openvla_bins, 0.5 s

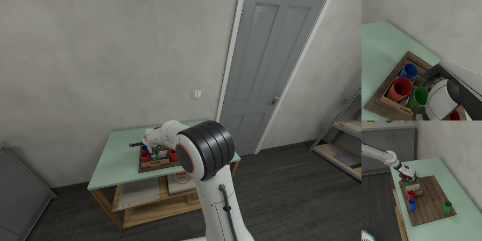R -190 235 865, -1 84 54, -13 -53 84, 59, tips 21 26 176, 34 107 178, 9 107 177, -14 58 91, -30 56 84. Camera 770, 0 -84 -54

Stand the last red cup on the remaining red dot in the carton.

141 98 112 128 149 141 112 128 128 128 128 128 128 128 128 128 128 127 129 128 128 128
